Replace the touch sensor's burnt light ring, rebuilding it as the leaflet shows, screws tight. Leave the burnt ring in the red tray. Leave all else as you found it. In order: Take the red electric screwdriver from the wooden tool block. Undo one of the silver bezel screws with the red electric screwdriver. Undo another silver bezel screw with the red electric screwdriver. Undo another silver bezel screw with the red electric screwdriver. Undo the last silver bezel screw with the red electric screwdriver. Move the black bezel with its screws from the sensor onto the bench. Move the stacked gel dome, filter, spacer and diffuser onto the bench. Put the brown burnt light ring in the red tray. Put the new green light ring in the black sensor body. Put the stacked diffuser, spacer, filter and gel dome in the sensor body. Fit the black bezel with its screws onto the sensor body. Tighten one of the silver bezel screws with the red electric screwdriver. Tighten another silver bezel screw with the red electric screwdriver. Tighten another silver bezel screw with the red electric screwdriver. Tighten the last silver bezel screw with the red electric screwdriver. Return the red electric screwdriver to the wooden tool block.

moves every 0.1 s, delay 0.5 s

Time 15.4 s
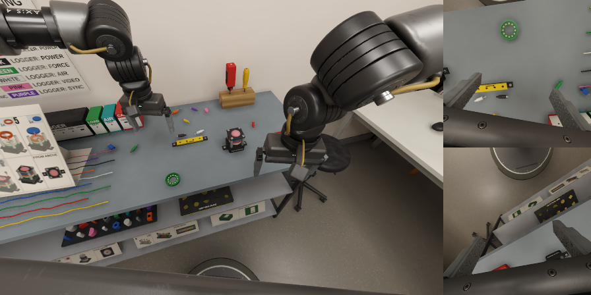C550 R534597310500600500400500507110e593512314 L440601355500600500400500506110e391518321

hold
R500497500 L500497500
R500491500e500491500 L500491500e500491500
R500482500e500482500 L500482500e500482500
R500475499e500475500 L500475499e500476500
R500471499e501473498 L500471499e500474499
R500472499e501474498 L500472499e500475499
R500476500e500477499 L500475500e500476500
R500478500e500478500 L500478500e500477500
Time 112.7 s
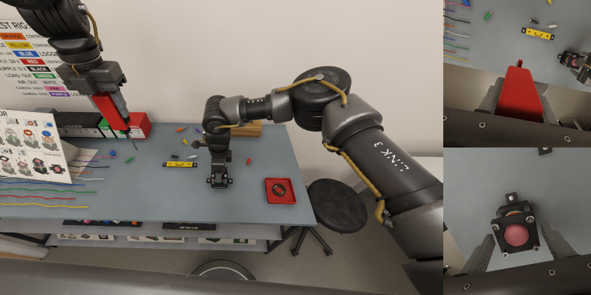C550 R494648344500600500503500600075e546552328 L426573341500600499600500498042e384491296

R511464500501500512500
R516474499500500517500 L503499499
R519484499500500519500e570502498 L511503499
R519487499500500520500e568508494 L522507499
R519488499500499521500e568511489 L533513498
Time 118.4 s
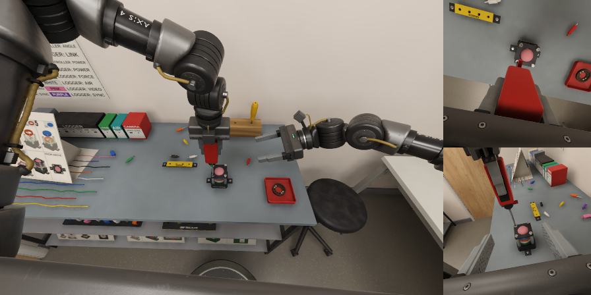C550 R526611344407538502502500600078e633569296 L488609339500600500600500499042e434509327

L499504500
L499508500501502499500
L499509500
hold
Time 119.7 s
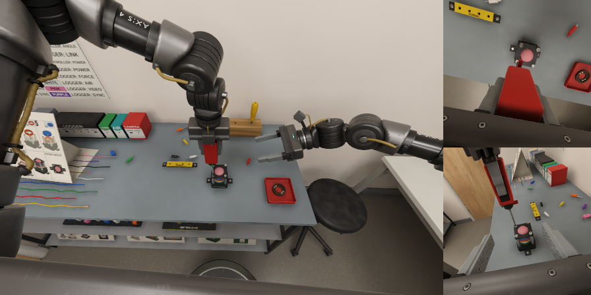C549 R526611344407538502502500600078e633569296 L488609339500600500600500501042e434510328

L534484527
L525506520
L513515515
L503512508
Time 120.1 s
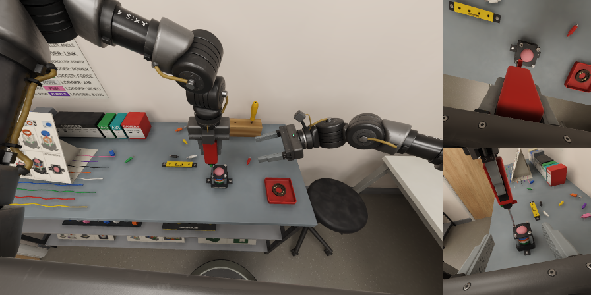C550 R526611343408538502502500600078e633568294 L489609338499600496600501500042e438508325

hold
hold
L501498497
hold
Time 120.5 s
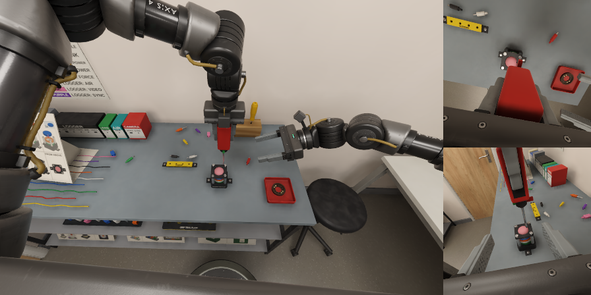C549 R526611344407538502502500600078e632569296 L499604350500600500600500498042e446510327

hold
L499500501
L498500501
L499500500
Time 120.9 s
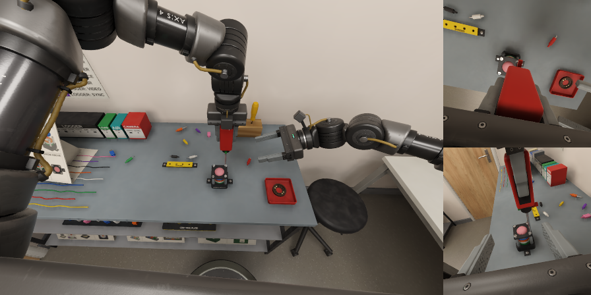C550 R526611343408538502502500600078e633569295 L500606351500600500600500498042e447511327

hold
hold
hold
hold
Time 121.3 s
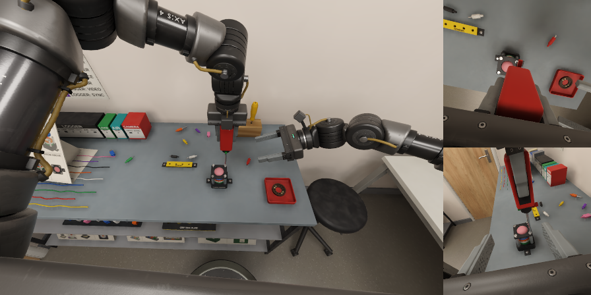C550 R526611343407538502502500600078e633568295 L500607350500600500600500498042e447511326

L499498498
L499497497
L499499497
L500502499
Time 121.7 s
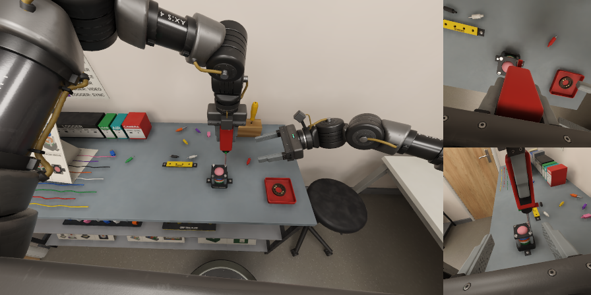C550 R526611343407538502502500600078e633569295 L500607351500600500600500498042e447512327

L500507500
L500511500
L499510500e503504501
hold
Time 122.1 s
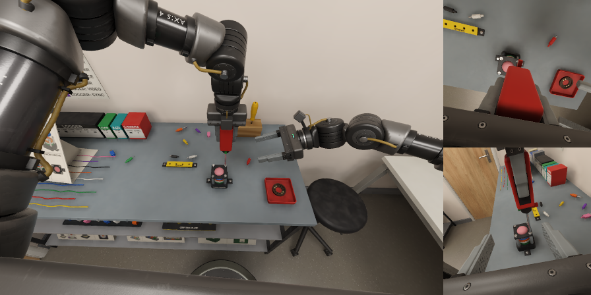C550 R526611343407538502502500600078e633569295 L500607350500600500600500498042e447511327

hold
hold
L499510501
hold
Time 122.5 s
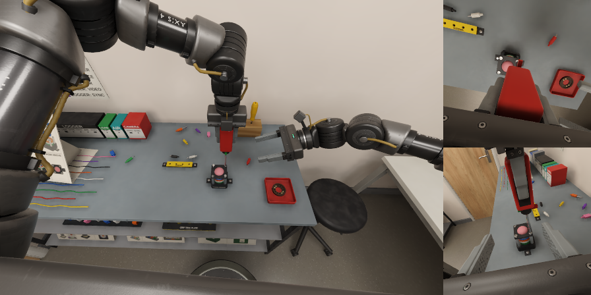C549 R526611344407538502502500600078e633569296 L500608351500600500600500498042e447512328

L499510500
hold
L499510501
hold
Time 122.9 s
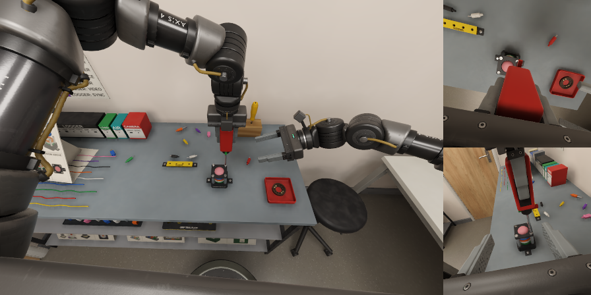C550 R526611344407538502502500600078e633569296 L500608351500600500600500498042e447512327

L499510501
hold
L499510501
hold
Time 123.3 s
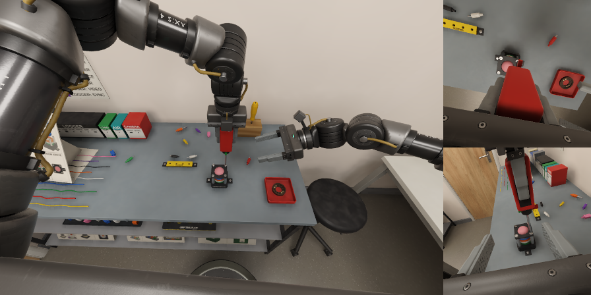C549 R526611344407538502502500600078e633569296 L500608351501600500600499498042e447512328

L499511500
hold
hold
hold
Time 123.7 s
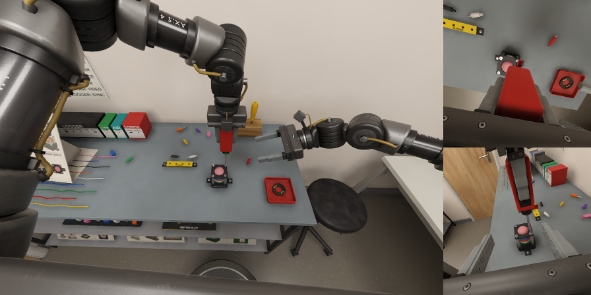C549 R526611344407538502502500600078e633569296 L500608351501600500600499498042e447512328

L499511501
hold
hold
hold
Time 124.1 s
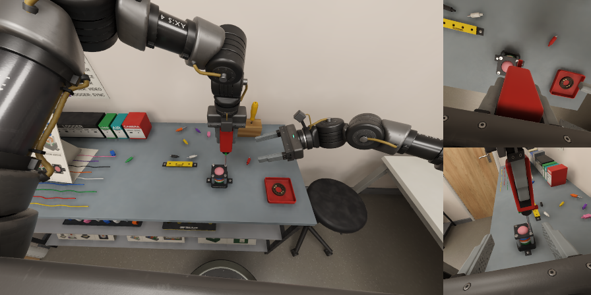C549 R526611344407538502502500600078e633569296 L500609351501600501600499498042e447512328

hold
hold
hold
hold
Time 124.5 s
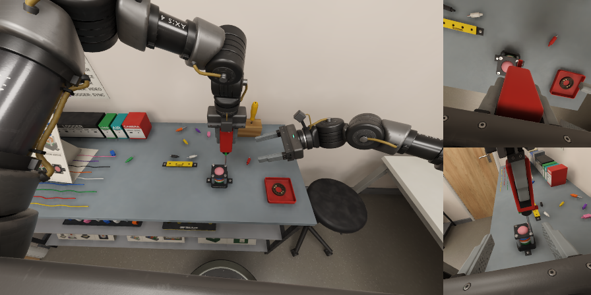C549 R526611344407538502502500600078e633569296 L500609351501600500600499498042e447512328

hold
hold
hold
hold
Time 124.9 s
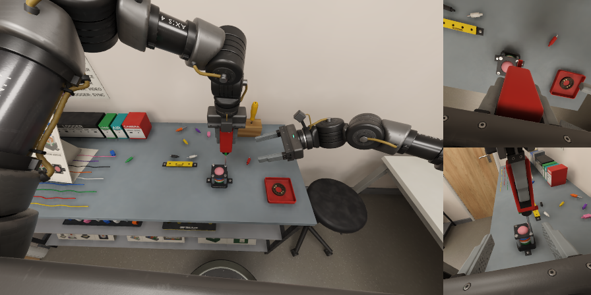C549 R526611344407538502502500600078e633569296 L500609351500600500600500499042e447513328

hold
hold
hold
hold
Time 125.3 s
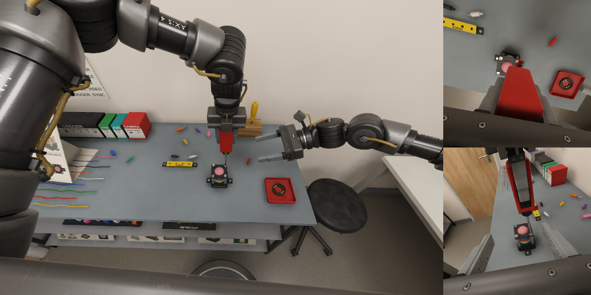C549 R526611344407538502502500600078e633568296 L500609351501600500600499500042e447513328

L499497500
L498486500
L491478500
L481472500
L469472499
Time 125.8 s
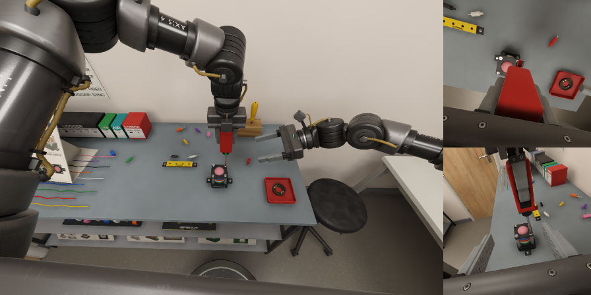C549 R526611344407538502502500600078e633569296 L500609351501600500600499500042e447513328

L462476498
L474501495
L488513501
L498512505
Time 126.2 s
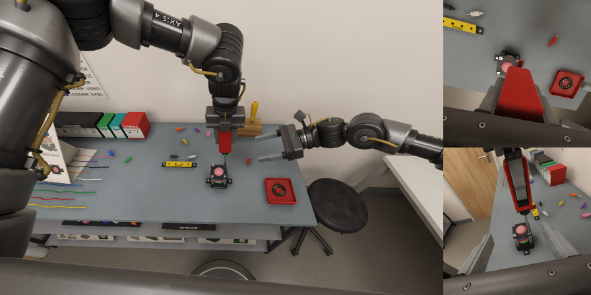C550 R525611343407538502502501600078e632568293 L497608348504600498600496500042e441511325

hold
hold
hold
hold
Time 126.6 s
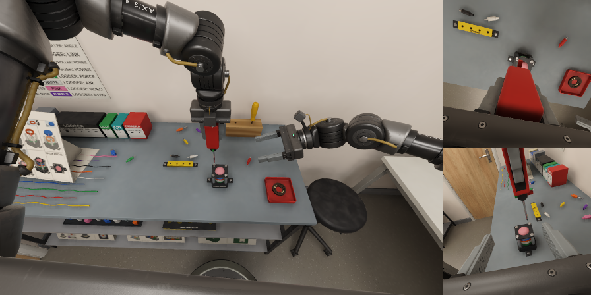C549 R526611344408538502502500600078e634569296 L488605351501600500600499498042e436509328

hold
L502503502
L502505501
L501509499
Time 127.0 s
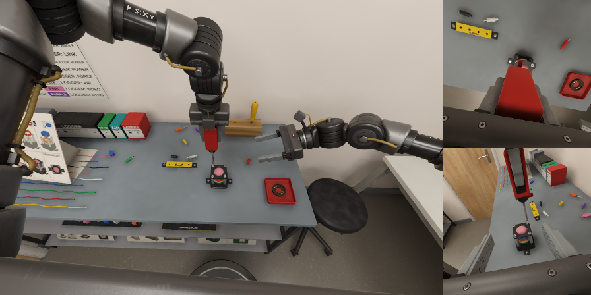C550 R526611343407538502502500600078e633568295 L488606350500600500600500498042e435509327

L500511499e503505503
L500511500
hold
hold
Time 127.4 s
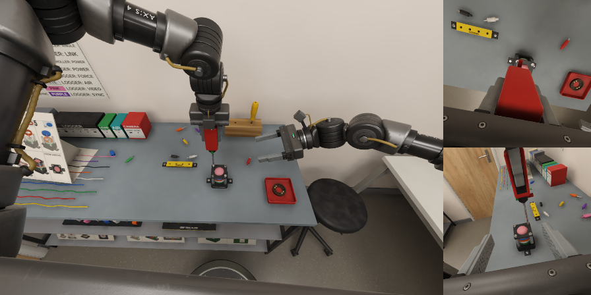C550 R526611343407538502502500600078e633568295 L488607350500600500600500498042e436510327

L500511502
hold
L499512500
hold
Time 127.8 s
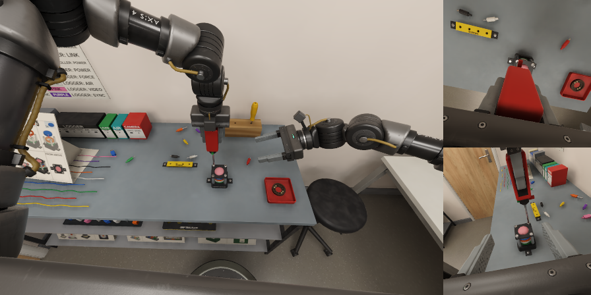C549 R526611344408538502502500600078e633569297 L488608351500600501600500498042e437511329

hold
L500512502
hold
hold
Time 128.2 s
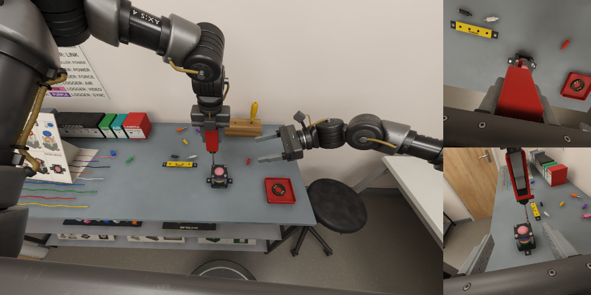C549 R526611344407538502502500600078e633569296 L488608351500600500600500498042e437511328

hold
L499511501
L499511501
hold
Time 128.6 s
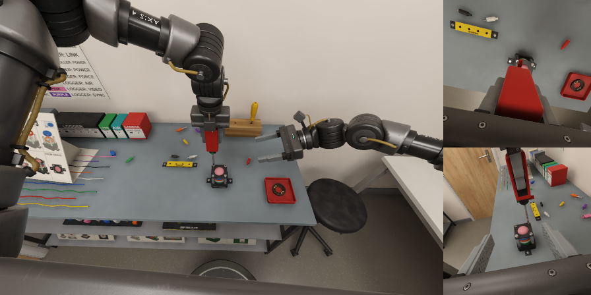C549 R526611344407538502502500600078e633569296 L488609351500600500600500498041e437511328

hold
L499511501
hold
L499511501
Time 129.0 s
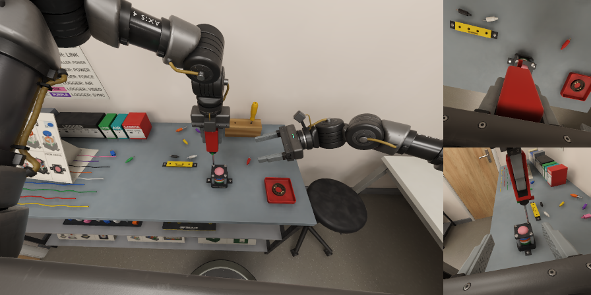C549 R526611344407538502502500600078e633569296 L488609351500600500600500498042e437511328

hold
L500511501
hold
hold
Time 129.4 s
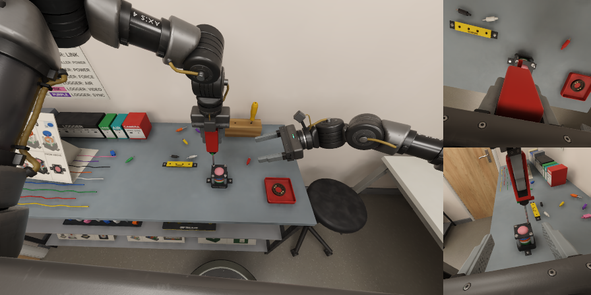C549 R526611344407538502502500600078e633569296 L488609351500600500600500498042e437511328

hold
L499510501
hold
hold
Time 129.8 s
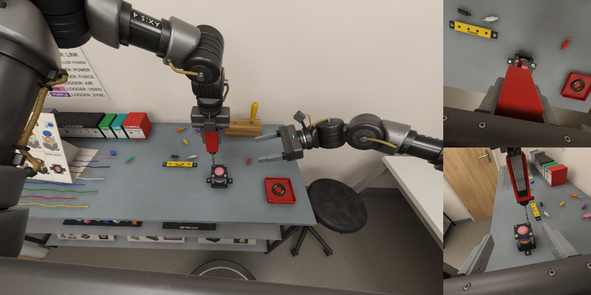C549 R526611344407538502502500600078e633569296 L488609351500600500600500498042e437511328

hold
hold
hold
hold
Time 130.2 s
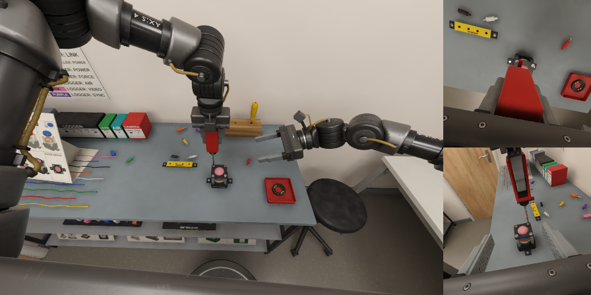C549 R526611344407538502502500600078e633569296 L488609351500600500600500499042e437511328

hold
hold
hold
hold
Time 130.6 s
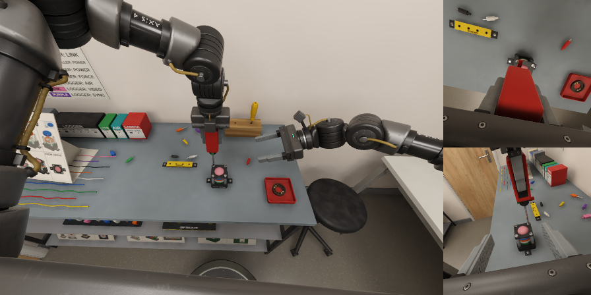C549 R526611344407538502502500600078e633569296 L488610351500600500600500500042e437511329

hold
hold
hold
hold
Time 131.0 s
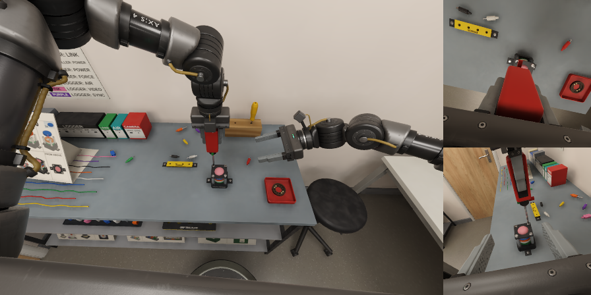C549 R526611344407538502502500600078e633569296 L488610351500600500600500500042e436511329

L499498501
L501487499
L508479492
L518473481
L529473469
L530487462
L523507473
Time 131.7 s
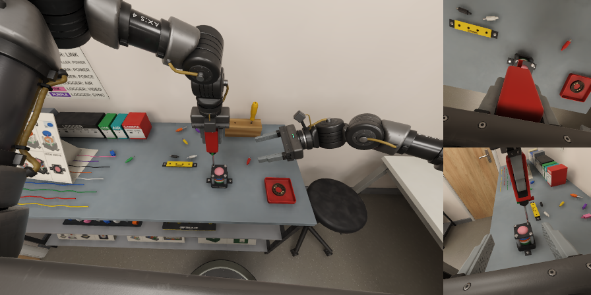C550 R526611343407538502502500600078e633568295 L488609350500600500600500500042e436511327

L512516490
L503513500
L499506500
hold
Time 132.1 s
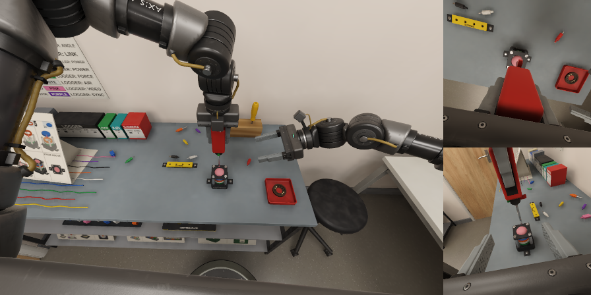C549 R526611344407538502502500600078e633569296 L497603342500600501600500498042e442507326

hold
hold
hold
L499502502
